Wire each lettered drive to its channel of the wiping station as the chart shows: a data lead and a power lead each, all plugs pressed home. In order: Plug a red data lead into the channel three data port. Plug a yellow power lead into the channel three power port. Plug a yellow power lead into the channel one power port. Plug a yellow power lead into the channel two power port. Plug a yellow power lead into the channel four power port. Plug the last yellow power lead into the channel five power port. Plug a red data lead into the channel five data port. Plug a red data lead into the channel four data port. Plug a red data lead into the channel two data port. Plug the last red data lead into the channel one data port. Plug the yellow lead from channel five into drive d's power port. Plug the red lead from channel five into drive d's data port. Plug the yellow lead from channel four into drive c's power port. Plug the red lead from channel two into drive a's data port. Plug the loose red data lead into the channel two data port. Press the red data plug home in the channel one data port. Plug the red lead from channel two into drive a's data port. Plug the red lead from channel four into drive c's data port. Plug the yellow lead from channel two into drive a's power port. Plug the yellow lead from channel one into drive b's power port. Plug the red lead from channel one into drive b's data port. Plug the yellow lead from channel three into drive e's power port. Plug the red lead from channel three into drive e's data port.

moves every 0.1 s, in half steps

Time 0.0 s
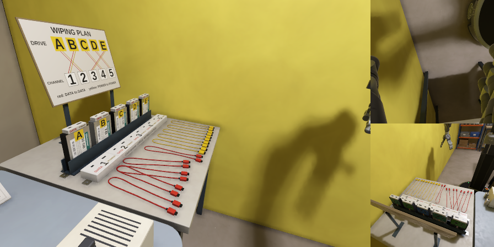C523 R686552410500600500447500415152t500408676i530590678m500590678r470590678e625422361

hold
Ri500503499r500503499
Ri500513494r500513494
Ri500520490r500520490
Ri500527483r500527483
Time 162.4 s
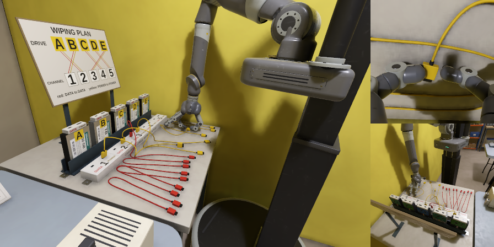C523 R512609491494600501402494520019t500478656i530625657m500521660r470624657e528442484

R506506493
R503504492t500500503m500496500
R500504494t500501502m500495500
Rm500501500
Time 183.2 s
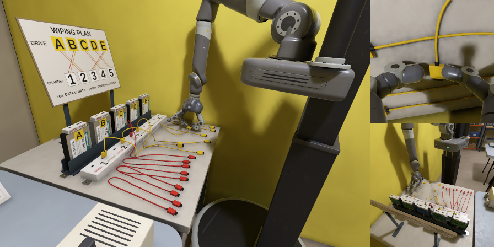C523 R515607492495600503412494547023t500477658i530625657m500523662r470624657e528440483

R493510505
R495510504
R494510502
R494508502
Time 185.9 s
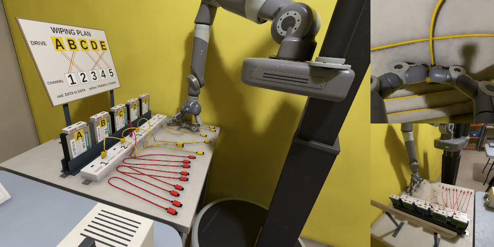C523 R513610493495600503412494547001t500481657i530619662m500506656r470620661e527443484

Rt500503499i500497502r500496503
hold
hold
R498502501m500502502r500501499
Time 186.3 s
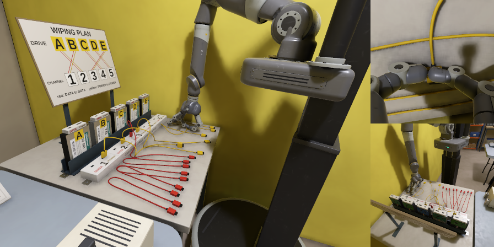C523 R513610493495600503412494547000t500481657i530616664m500505656r470616664e527443484

R498498501t500499500i500504497m500508503r500505496
R498494501t500496501i500508494m500514504r500507494
R500488500t500495501i500508494m500515503r500507494
R504480499i500505496m500511502
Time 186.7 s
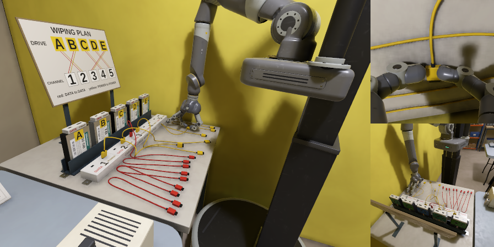C523 R513608493495600503412494547016t500479658i530624658m500518660r470623658e527441483

R505474496m500505500
R507470495
R507468495
R507476495
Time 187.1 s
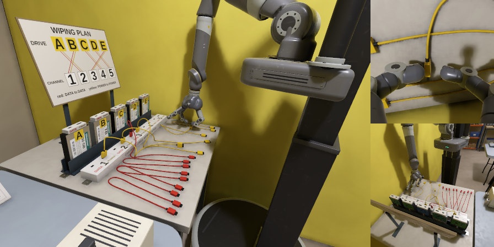C523 R514601492495600503412494547021t500477658i530625657m500521660r470624657e529435481

R504486499
R502494499
hold
hold
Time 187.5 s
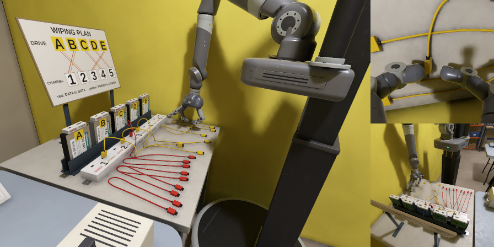C523 R515600492495600503412494547021t500477658i530625657m500521660r470624657e530433481

hold
hold
hold
hold
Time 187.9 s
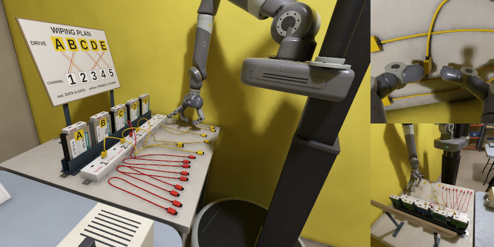C523 R515600492495600503412494547021t500477658i530625657m500521660r470624657e530433481

hold
hold
hold
R506502498
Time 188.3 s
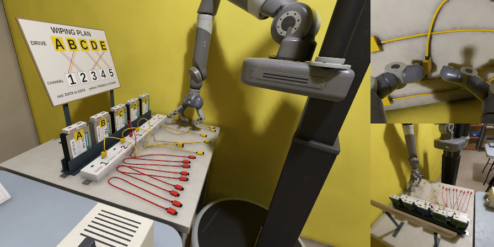C523 R515600492495600503412494547021t500477658i530625657m500521660r470624657e530433481

R514506497500498500500
R523510493500494500500
R531512492500492500500
R529518491500492500500
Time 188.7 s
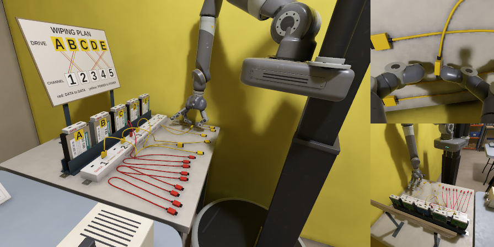C523 R520602490495600503410494543021t500477658i530625657m500521660r470624657e532434483

R519524495
R509522496500498500500
R502514499
R496506501
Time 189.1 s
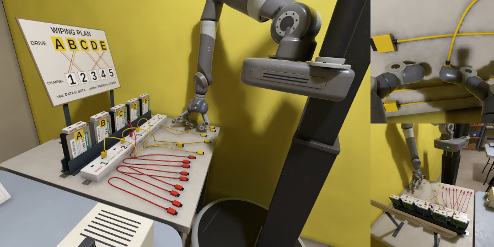C523 R522606490494600503409494542019t500477658i530625657m500520658r470624657e533438486

R493502503m500501502
R489500504m500502503
R489498504m500502503
R489498504m500502503
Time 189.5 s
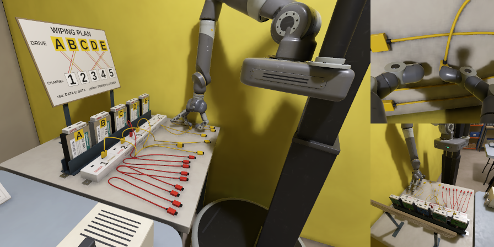C523 R520605491494600503409494542020t500477658i530625657m500520659r470624657e532438485

R487500505
R487502505m500503503
R489504504
R489506504m500503503
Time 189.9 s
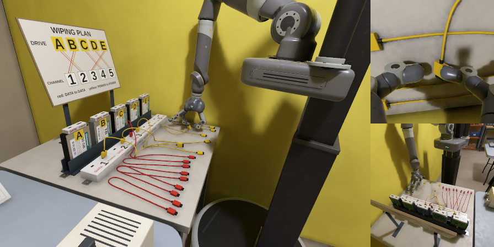C523 R517605492494600503409494542022t500477658i530625657m500522661r470624657e531438484

R489506504m500502502
R491508504
R491506505m500499499
R491508505m500498498
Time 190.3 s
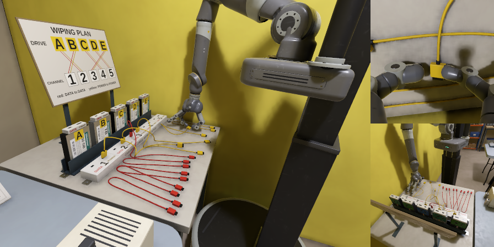C523 R515607493495600503409494542022t500477658i530625657m500523662r470624657e529440484

R491508504
R493510503
R495510504
R495508504
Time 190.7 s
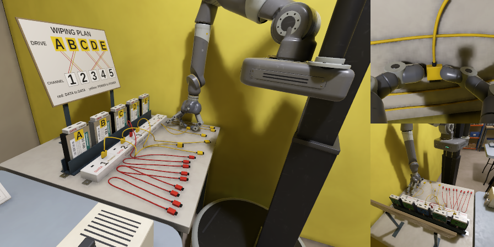C523 R513609494495600502409494542020t500477658i530625657m500520659r470624657e528442484

R493506503
R493506503
R494506502
Rm500504503
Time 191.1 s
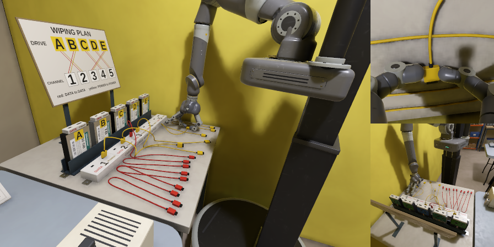C523 R512610494495600503409494542018t500477658i530625657m500518658r470624657e527443484

hold
Rm500505504
Rm500506505
Rt500498500m500508505
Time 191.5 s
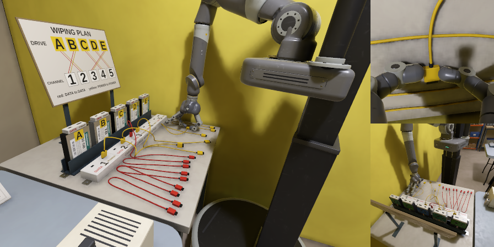C523 R512610494495600503409494542018t500477658i530625657m500518658r470624657e527443484

R500502500m500509505
R500502500m500509505
R500496500m500502501
R500488500m500497498
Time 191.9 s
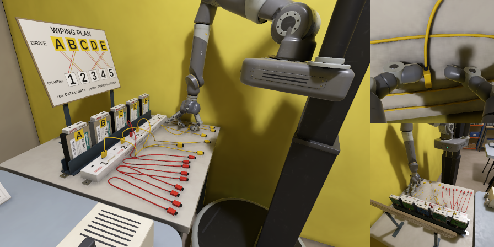C523 R512609494495600503409494542028t500475658i530625657m500527663r470624657e527443484

R502482499
R504478499500502500500m500497498
R507472497500504500500
R509470496500504500500
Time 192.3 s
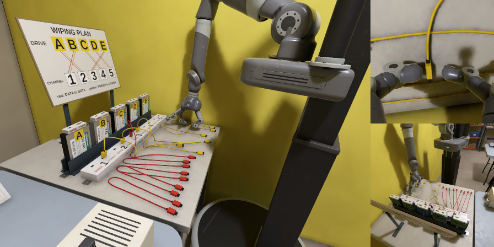C523 R513603494495600503410494543025t500475658i530625657m500523660r470624657e529438482

R506478498
R504486499
R502494499
hold
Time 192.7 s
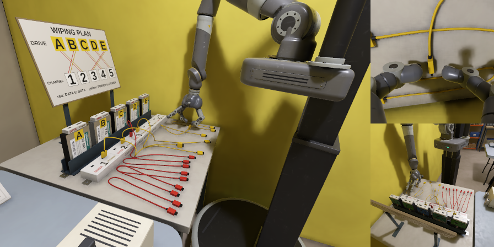C523 R514601494495600503410494544025t500475658i530625657m500523660r470624657e530434481

hold
R500500500500502500500
hold
hold
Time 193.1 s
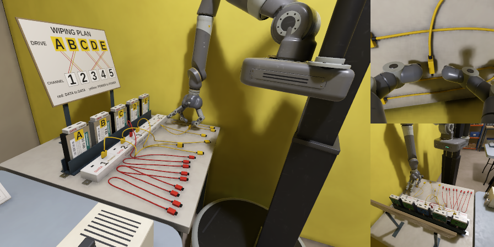C523 R514601494495600503411494545025t500475658i530625657m500523660r470624657e530434481

R502510510500484500500
R502520516500472500500
R502524512500480500500
R501522504
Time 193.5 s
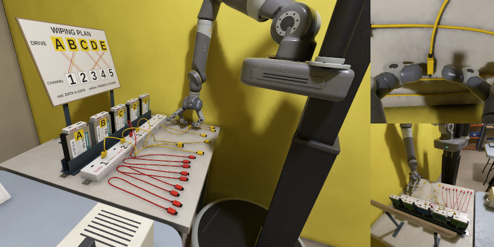C523 R514604496494600502405494532025t500475658i530625657m500523660r470624657e531438484

R500522500
R500520500500500500500
R500516500
R500510500t500504500m500496500
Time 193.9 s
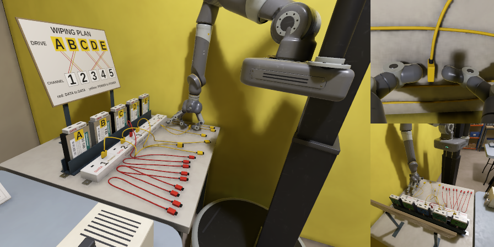C523 R514609496495600502405494531025t500475658i530625657m500523660r470624657e530442486

Rm500495500
Rt500504500m500495500
Rt500504500m500495500
Rm500495500
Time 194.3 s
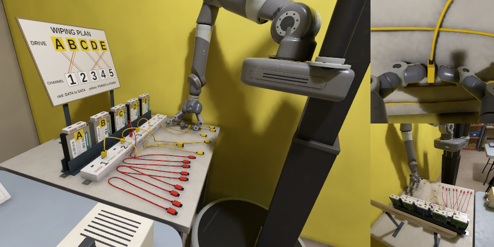C523 R514609496494600502405494532014t500479658i530625657m500517660r470624657e530443486

Rt500504500m500495500
Rt500504500m500495500
Rt500504500m500495500
Rt500505500m500495500
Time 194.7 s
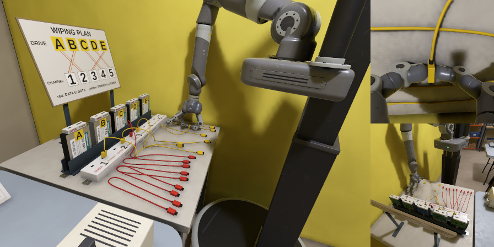C523 R514609496494600502405494532006t500483659i530625657m500512661r470624657e530443486

Rt500502498i500499501m500496497r500499501
Rt500504496i500495504m500492494r500495505
Rt500506495i500491507m500489492r500493506
Ri500492506m500490494r500492506
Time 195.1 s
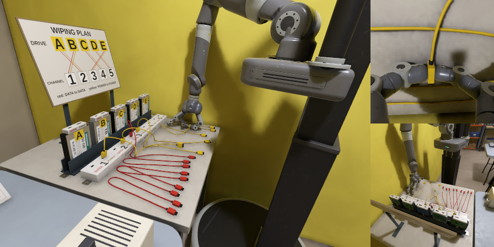C523 R514609496494600502405494532004t500484657i530618662m500511659r470619662e530443486

R500492500t500506497i500492506m500489495r500492506
R501484497500502500500i500492505r500492506
R505480492500514500500i500492505r500492505
R512482482500530500500i500492505r500492505
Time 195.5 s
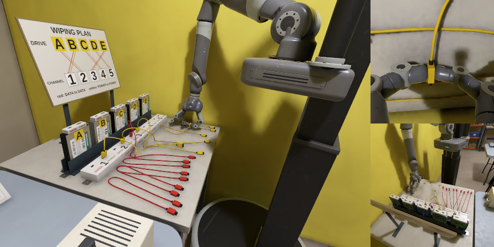C523 R515606495495600503408494539004t500484657i530609669m500511660r470609669e530440485

R520488469500548500500i500492505m500489494r500492505
R523494461500564500500i500492505r500492505
R526498458500570500500i500491504r500492505
R526498458500570500500
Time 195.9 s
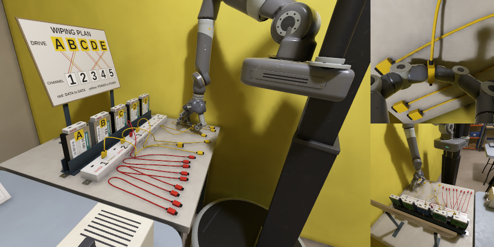C523 R521605486496600505438494578004t500484657i530598675m500511660r470600675e529437483

R520498458500568500500i500495502r500497501e509500507
R514500460500568500500e511502511
R510502460500568500500e503506507
R506502459498570501500i500499501r500497501e503508507
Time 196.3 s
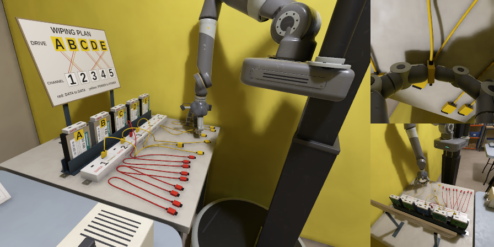C523 R524605477499600506487494599004t500484657i530595676m500511660r470597675e531438484

R504502462498570501500e506510510
R504502462500568500500e510512513
R504502462500566500500e511514517
R502502467500560500500e511516517
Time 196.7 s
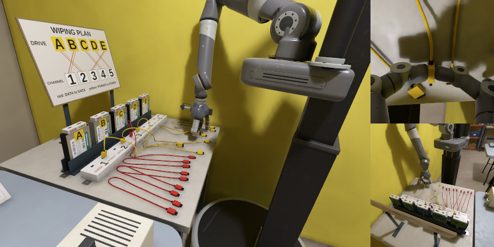C523 R525605469502600506539494592004t500484657i530595676m500511660r470595676e533440487

R499504481500536500500
R496508500
R489510515500486500500
R487510522500470500500
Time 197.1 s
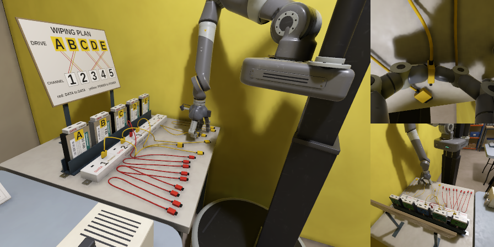C523 R523607469503600506542494591004t500484657i530595676m500511660r470595676e532442488

R490512519500476500500
R497514508t500505498m500492496
R499510503500498500500t500502499m500497498
Rt500499500m500501500
